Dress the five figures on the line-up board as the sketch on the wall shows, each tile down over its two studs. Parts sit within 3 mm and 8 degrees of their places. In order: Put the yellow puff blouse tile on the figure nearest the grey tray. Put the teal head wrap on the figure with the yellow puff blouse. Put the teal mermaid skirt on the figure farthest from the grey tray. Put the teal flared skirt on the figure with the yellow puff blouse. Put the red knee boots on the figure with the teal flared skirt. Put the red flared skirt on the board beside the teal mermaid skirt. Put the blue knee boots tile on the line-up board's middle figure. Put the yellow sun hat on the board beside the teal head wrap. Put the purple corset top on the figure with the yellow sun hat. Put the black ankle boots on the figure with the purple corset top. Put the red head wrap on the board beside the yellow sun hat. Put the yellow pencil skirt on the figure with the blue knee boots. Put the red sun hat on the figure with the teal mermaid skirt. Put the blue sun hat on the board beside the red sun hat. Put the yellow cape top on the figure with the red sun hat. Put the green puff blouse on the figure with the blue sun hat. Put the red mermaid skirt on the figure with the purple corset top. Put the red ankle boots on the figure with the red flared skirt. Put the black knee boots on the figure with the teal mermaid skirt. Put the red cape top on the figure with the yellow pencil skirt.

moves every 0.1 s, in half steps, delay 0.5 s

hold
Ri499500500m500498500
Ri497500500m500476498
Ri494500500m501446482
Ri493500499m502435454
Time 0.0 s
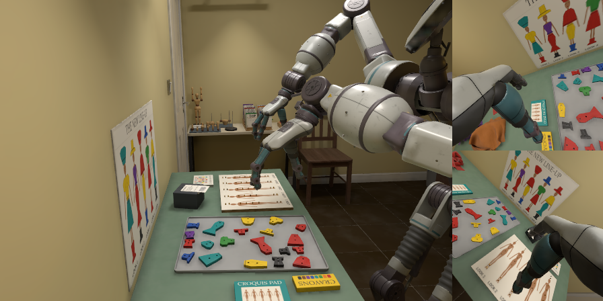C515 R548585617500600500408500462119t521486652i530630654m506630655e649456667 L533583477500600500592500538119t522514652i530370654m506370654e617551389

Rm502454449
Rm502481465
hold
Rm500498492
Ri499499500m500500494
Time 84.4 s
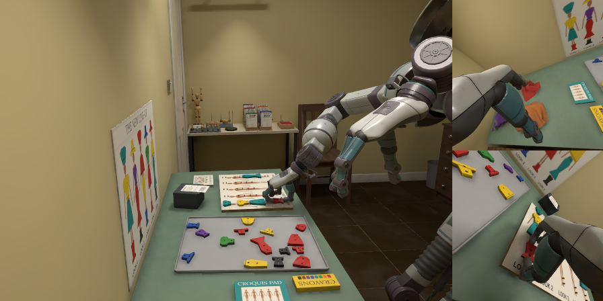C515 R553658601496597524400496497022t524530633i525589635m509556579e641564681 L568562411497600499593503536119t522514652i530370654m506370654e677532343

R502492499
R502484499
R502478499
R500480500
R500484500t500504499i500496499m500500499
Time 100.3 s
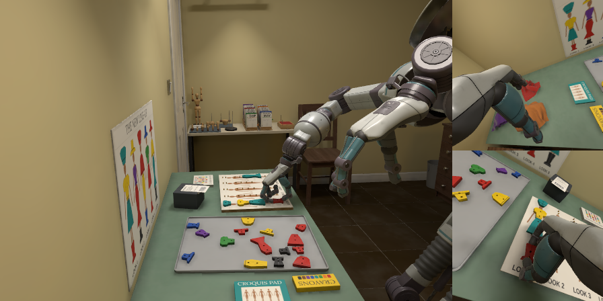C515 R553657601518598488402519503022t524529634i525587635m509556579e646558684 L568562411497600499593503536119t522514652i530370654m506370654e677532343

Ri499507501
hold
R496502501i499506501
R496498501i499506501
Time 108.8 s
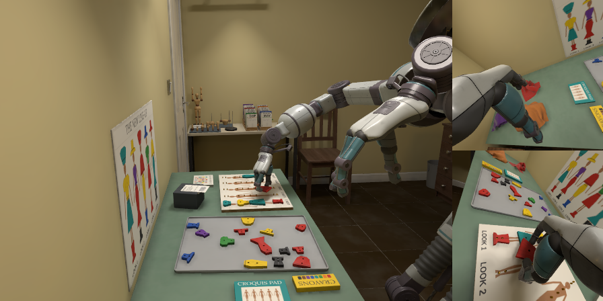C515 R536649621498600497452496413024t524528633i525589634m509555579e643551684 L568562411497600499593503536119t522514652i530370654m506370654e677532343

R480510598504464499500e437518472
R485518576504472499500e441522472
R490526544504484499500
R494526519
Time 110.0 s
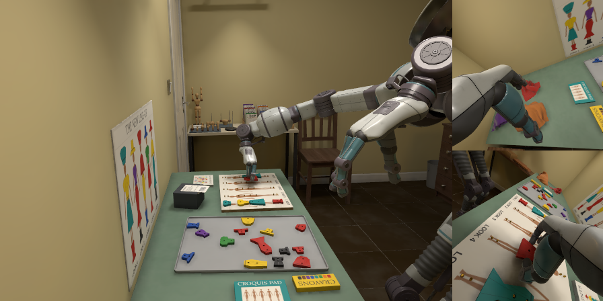C515 R528654664500600496502496400024t524528633i525589634m509555579e623560675 L568562411497600499593503536119t522514652i530370654m506370654e677532343

R499502504
R498504507
R498506505
R498506501
R500508500
R500508500t499505498
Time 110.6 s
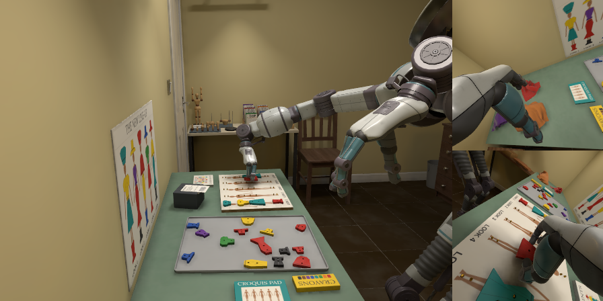C515 R528655664500600496502496400024t524528633i525589634m509555579e623560675 L568562411497600499593503536119t522514652i530370654m506370654e677532343

R500510500
R500510500
R500510500
R500510500
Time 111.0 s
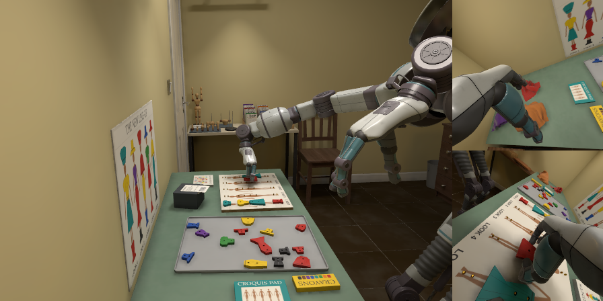C515 R527656665500600496502496400024t524528633i525589634m509555579e623561674 L568562411497600499593503536119t522514652i530370654m506370654e677532343

hold
hold
hold
Rt500503499i501495499
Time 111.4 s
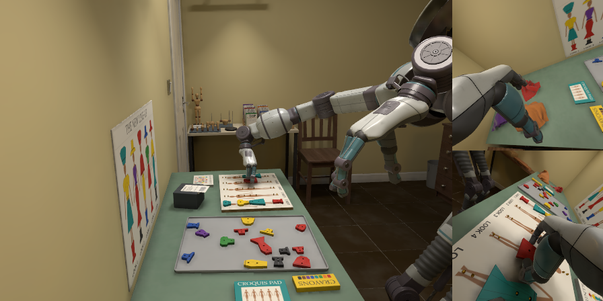C515 R527658665500600496502496400023t523528633i525589634m509555579e622562674 L568562411497600499593503536119t522514652i530370654m506370654e677532343

Rt500501500i500498500
Rt500499500i500501500
hold
Rt500499500
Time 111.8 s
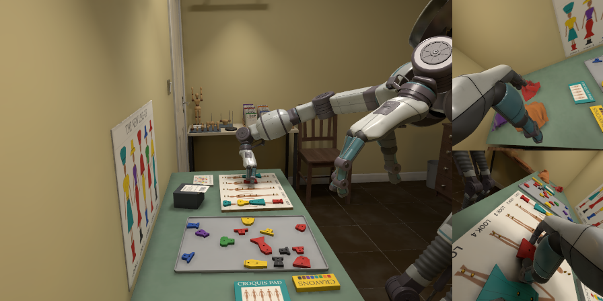C515 R527659665500600496502496400023t523528633i525589635m509555579e622562674 L568562411497600499593503536119t522514652i530370654m506370654e677532343

Rt500498500i500501500
Rt500497501i499502502
Ri499502502
hold
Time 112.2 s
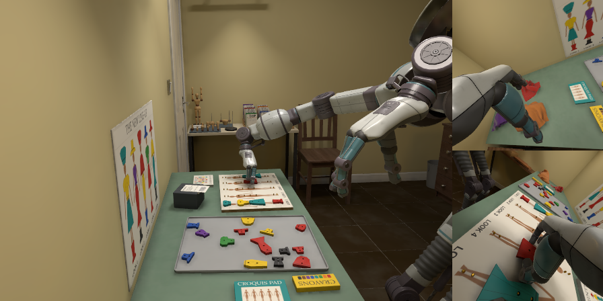C515 R527659665500600497502497400025t523528633i525591635m509555579e622562674 L568562411497600499593503536119t522514652i530370654m506370654e677532343

Rt500498500i500500499
R500500500i500500499
R500490500
R498476501t501500500i500499499m500499514
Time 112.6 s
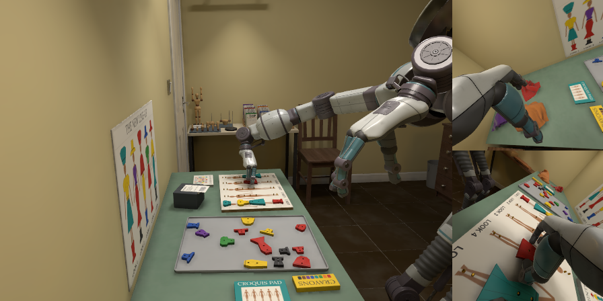C515 R527659665500600497502497400028t523525633i524593637m509555579e622562674 L568562411497600499593503536119t522514652i530370654m506370654e677532343

R493456492t501504500i501495499
R487446477
R472446451t500504500i501495500e487478500
R458456424499502498500t500504500i500495500e476484492
R444470403e462494482
R440482396500502500500t500503500i500498500e455504476
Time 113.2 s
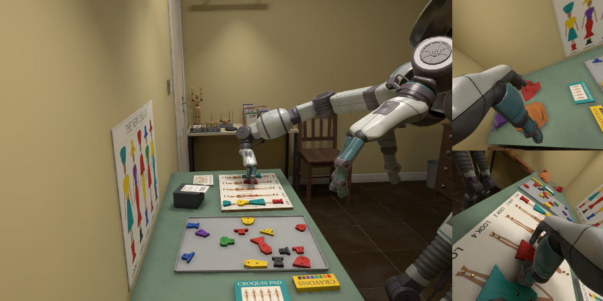C515 R527656665500600497502497400028t524524633i524592635m509554587e623560675 L567562411497600499593503536119t522514652i530370654m506370654e677532343

R439494394500502500500t500501500e451508471
R439498394498504501500t500500499i500498499m500500499e448510468
R439500394498504501500t500499500i500500501m499500500e447512464
R439498394t500500499i500500501e445510460
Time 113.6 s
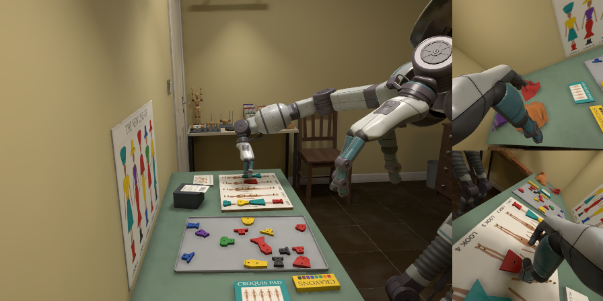C515 R522647657500600497501497400021t524529633i525586635m509554593e621557675 L568561411497600499593503536119t522514652i530370654m506370654e677532343

R439500394500502500500t500503500i500498500m500500499e443510454
R439502394500504500500t500502500i500500499m501500500e440510451
R439500394i500501500e443510448
R439500394501504502500m500500501e442510444
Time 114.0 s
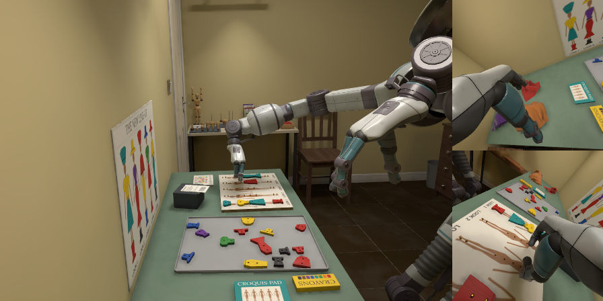C515 R510644635501600497500497400017t524531633i526584635m509554593e611559669 L568562411497600499593503536119t522514652i530370654m506370654e677533343

R439498394e442508440
R439500394501504502500e438508435
R439500394e439508430
R437500395e441506423
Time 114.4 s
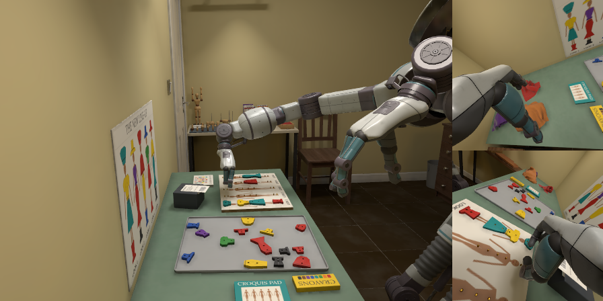C515 R498644614501600496497496400015t524533633i526583635m508554592e599561660 L568562411497600499593503536119t522514652i530370654m506370654e677533343

R439502394499502503500e441508417
R439504394501504502500e443508412
R440510396501504502500e446512402
R443522399501504502500e448518395
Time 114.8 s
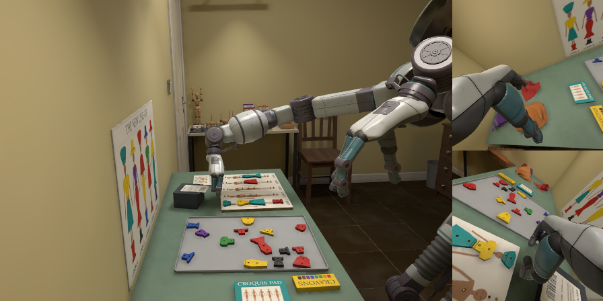C515 R486644593501600497495497400016t524533633i526584635m509554593e587563647 L568562411497600499593503536119t522514652i530370654m506370654e677532343

R451536416e457522398
R464550436
R479550465
R491538486
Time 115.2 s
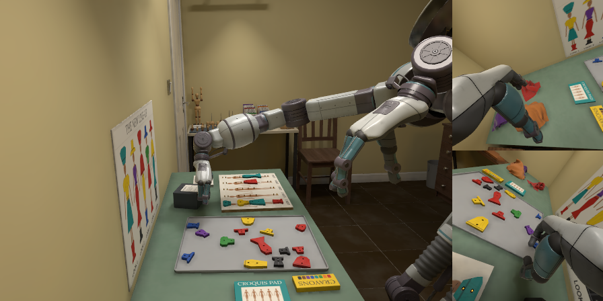C515 R474644572500600496493496400016t524533633i526584635m509554593e575564630 L567561411497600499593503536119t522514652i530370654m506370654e677532343

R497524499
R501512502
hold
R500502500
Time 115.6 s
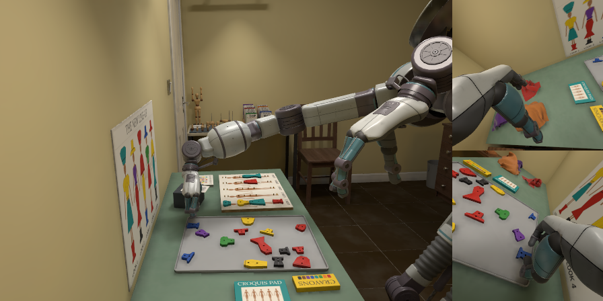C515 R464652553501600496492496400016t524533633i526584635m509554593e565570606 L567562410497600499593503536119t522514652i530370654m506370654e677532343

hold
hold
hold
R499506503500502500500
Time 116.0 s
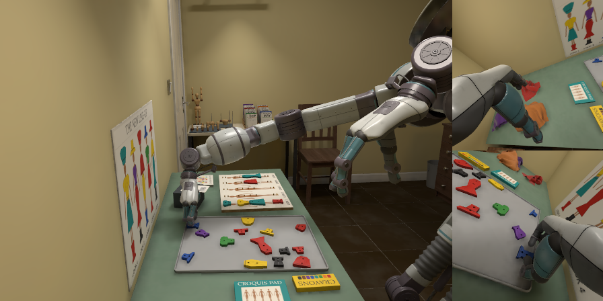C515 R463657553500600496492496400016t524533633i526584635m509554593e565572604 L568561411497600499593503536119t522514652i530370654m506370654e677532343

R499514504
R501518502
R500516500
R498512501
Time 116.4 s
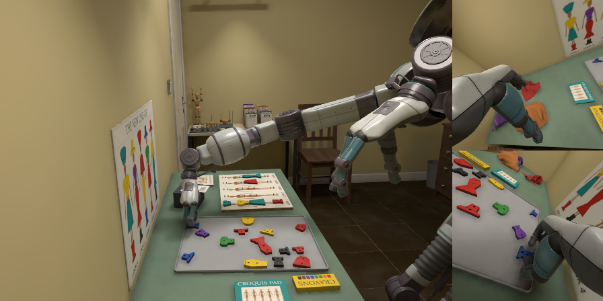C515 R463657552500600496492496400016t524533633i526584635m509554593e565572604 L568562411497600499593503536119t522514652i530370654m506370654e677532343

R500512500t500501500i500498500
R500510500
R500510500t500503500i500497499m500500498
Rt500500501i500499500m499500500
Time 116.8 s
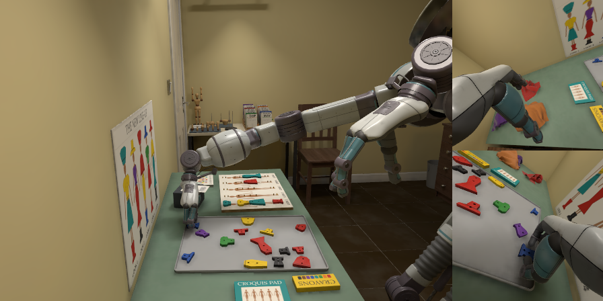C515 R463660553500600496491496401016t524533633i526584635m509554593e565573603 L568562411497600499593503536119t522514652i530370654m506370654e677532343

Rt500501499i500498499m500500499
Rt500503499i501496499m500500497
Rt500505498i501494498m501500496
Rm500500496
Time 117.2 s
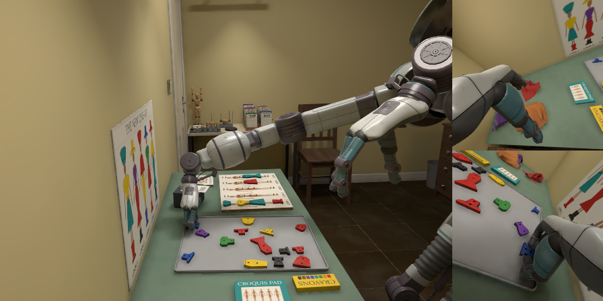C515 R463662553500600496491496401014t524534633i526583635m509554593e565574602 L568562411497600499593503536119t522514652i530370654m506370654e677532343

Rt500504499i500496499m500500496
Rt500503500i500497500m500500496
Rt500501500i500499500m500500496
R500502500m500500496
hold
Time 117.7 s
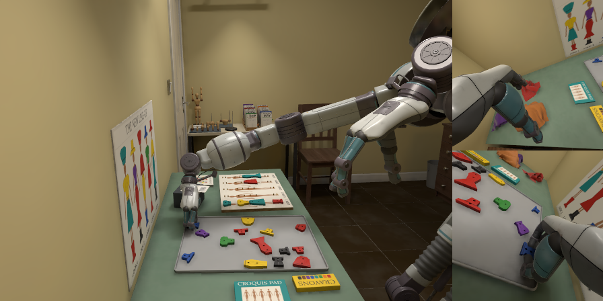C515 R463662553500600496491496401009t524537632i526578634m508554589e565575601 L568562411497600499593503536119t522514652i530370654m506370654e677532343

R500496500m500501499
R500486500t500502500m500501499
R504468505t500501500
R510454511t500502500i500498500e508470552
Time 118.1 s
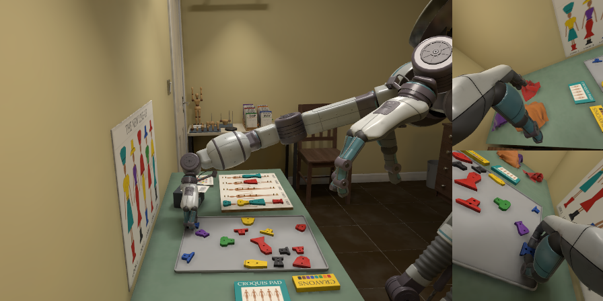C515 R463662553500600496491496401008t524538632i526578634m509554584e565575601 L568562411497600499593503536119t522514652i530370654m506370654e677532343

R527448529m500500501
R548454551
R569468573499498498500t501503499i501497499
R578480582497496499500e560482619
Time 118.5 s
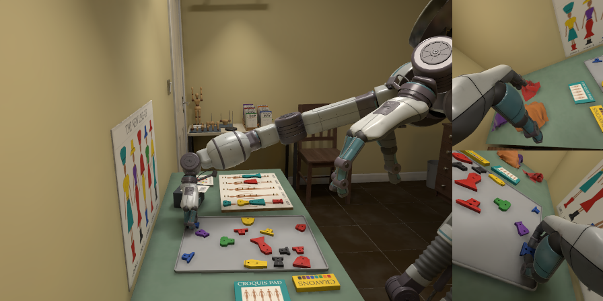C515 R463661553500600496491496400008t524537632i526578634m509555581e565574602 L568562411497600499593503536119t522514652i530370654m506370654e677532343

R582492586497496499500t501504499i501496499m500500498e565484611
R582498586499496498500i500496498e568488601
R581500584t500505499i500495498m500500498e569492592
R582500586499496498500m500500498e571490585
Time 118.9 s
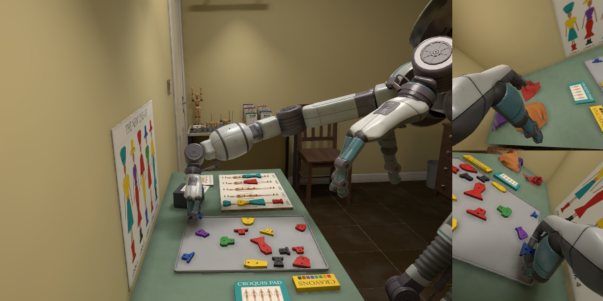C515 R468652558499600497491497400008t524538633i526578635m509555582e569568617 L567562410497600499593503536119t522514652i530370654m506370654e677532343

R582498586t501506498e573488580
R582500587497496499500i501494498e575488573
R583502585t501506498e576490569
R582500586499496496500e575486562
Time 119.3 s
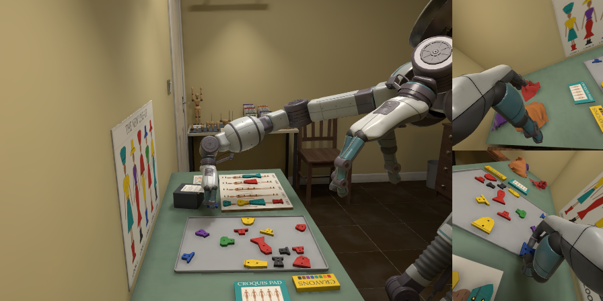C515 R485649577499600497493497400008t524538633i526578635m509556580e585565645 L568562411497600499593503536119t522514652i530370654m506370654e677533343

R582502586e576486558
R582500586499496498500e575482554
R582502586
R581500584499496498500
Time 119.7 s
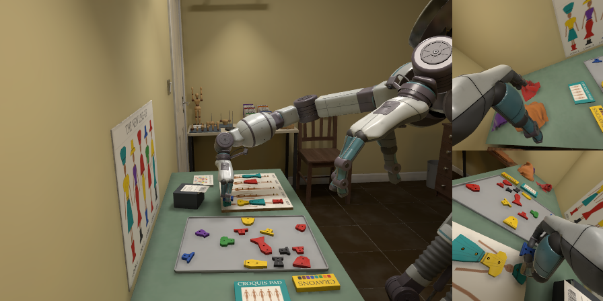C515 R501649594499600497495496400008t524538633i526578635m509556579e601562660 L568561411497600499593503536119t522514652i530370654m506370654e677532343

R579500584i501494497
R581500584499496498500
R582500586
R581500584t500504498i501496498
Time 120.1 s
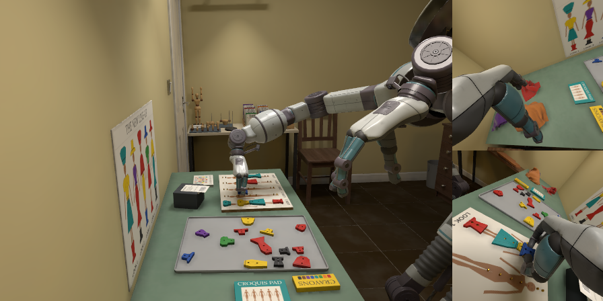C515 R516649608499600496497496400008t524538633i526577635m509555579e613559669 L567562411497600499593503536119t522514652i530370654m506370654e677532343

R574504577499498498500t500505498i501495498
R564514566501496497500t500503499i501497499
R545520548m500500502e527486510
R525526527i500497499m500500503
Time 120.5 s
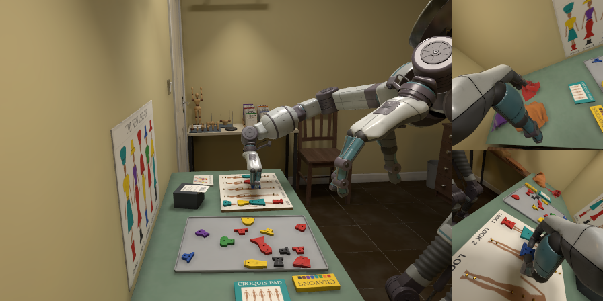C515 R532649625499600496499496400008t524538633i526577635m509555579e629556678 L568562411497600499593503536119t522514652i530370654m506370654e677532343

R508522512500500500500
R503516503m500500502
R500508500
hold
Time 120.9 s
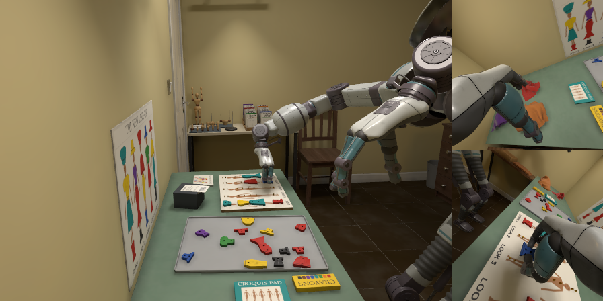C515 R547650641500600496501496400008t524538633i527577635m509555579e643552684 L568561411497600499593503536119t522514652i530370654m506370654e677532343

hold
hold
R499504498500498500500
R501506497500496500500
